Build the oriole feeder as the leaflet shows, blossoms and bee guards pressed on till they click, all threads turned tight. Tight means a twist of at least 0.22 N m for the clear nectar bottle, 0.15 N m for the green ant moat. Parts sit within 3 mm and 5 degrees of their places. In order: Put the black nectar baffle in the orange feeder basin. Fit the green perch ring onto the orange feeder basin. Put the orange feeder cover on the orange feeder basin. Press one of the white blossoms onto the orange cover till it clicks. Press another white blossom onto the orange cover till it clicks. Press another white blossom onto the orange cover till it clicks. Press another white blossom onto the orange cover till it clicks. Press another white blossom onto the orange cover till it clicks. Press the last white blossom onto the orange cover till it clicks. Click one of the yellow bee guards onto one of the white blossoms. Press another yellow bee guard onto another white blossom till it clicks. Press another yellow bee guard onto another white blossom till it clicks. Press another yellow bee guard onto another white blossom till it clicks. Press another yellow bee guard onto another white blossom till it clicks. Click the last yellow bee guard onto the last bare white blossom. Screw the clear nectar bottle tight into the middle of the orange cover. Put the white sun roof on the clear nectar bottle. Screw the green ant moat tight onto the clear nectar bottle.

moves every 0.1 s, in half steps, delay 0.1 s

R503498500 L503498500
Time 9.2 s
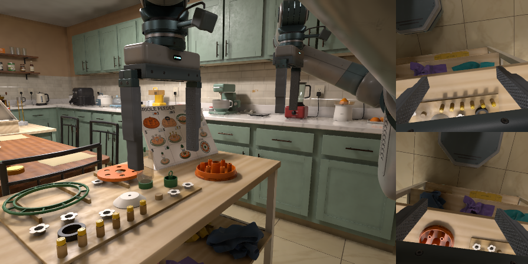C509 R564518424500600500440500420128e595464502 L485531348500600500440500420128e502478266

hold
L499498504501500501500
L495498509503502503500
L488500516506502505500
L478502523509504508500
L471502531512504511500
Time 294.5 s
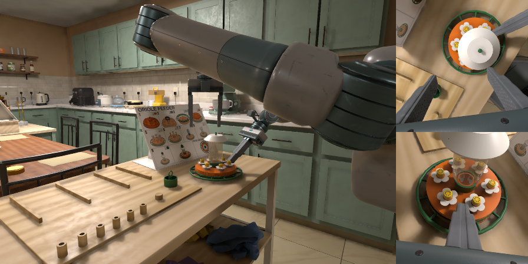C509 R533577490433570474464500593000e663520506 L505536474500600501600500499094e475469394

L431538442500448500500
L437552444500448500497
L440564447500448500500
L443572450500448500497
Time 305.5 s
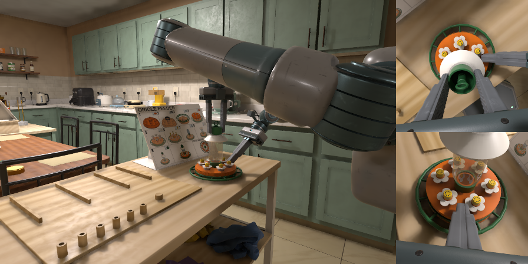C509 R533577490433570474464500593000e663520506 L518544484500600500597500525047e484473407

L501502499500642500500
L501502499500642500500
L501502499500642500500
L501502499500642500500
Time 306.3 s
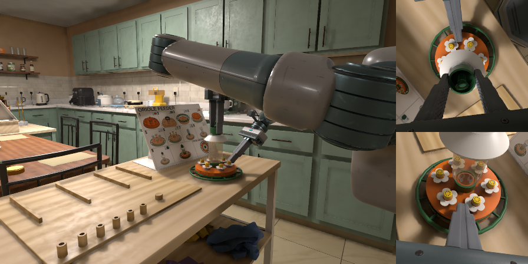C509 R533577490433570474464500593000e663520506 L518544484500600500527500404047e481481408

L501502499500642500500
L501502499500642500500
L501502499500642500500
L501502499500640500500
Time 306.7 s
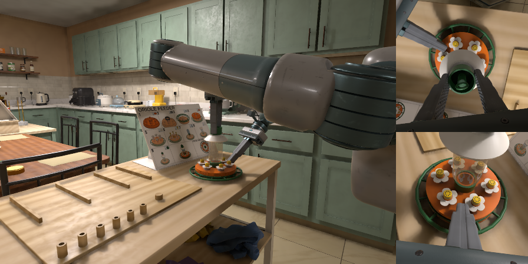C509 R533577490433570474464500593000e663520506 L518544484500600500452500412047e481484408

L501502499500640500500e500516506
L500500497500642500500
L500500497500636500500
L500500497500598500500
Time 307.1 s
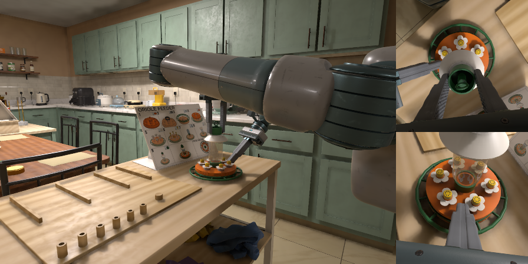C509 R533577491433570474464500593000e663520506 L518544485500600500404500471047e480486409

L500500497500556500500
hold
hold
hold
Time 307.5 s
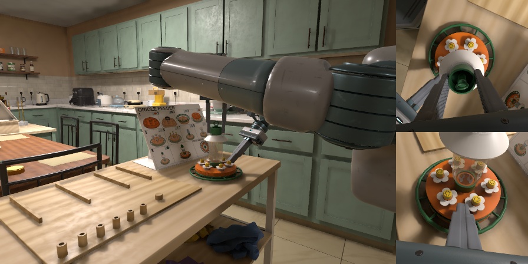C509 R533577491433570474464500593000e663520506 L518544485500600500401500513047e480487409

hold
hold
L500500497500500500510
hold
hold
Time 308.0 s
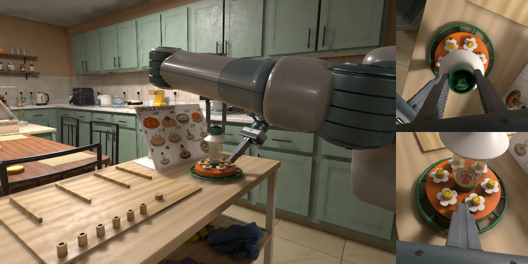C509 R533577491433570474464500593000e663520506 L518544484500600500401500514057e480488409

hold
L500500500500476500500
L500500500500434500500
L501500499500394500500
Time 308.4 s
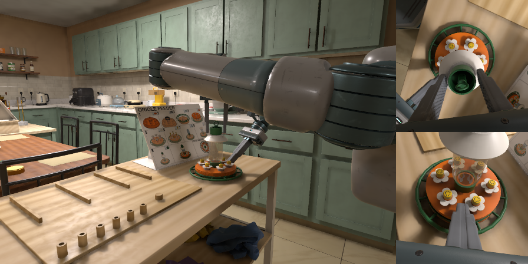C509 R533577491433570474464500593000e663520506 L518544484500600500400500508057e480488409

L500498497500370500500e506486503
L500498497500360500500
L499498499500356500500
L499498499501356499500
